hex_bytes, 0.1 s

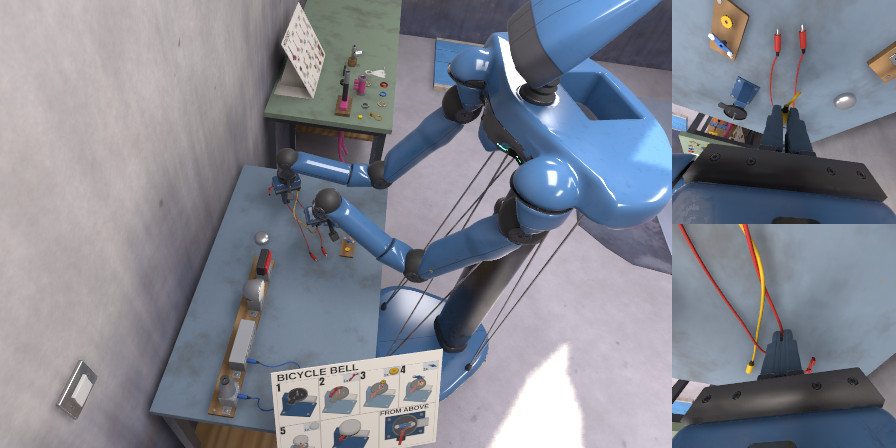R -96 1244 1138, -4 99 10, -92 0 -38, 2. L 19 1134 944, -13 90 41, -96 0 -29, 10. Base. Camera 1281, 6 77 64, 100 -7 0

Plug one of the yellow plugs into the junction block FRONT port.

8008067F4800800800FFF8B27F579C7C67F4788FEA800800800
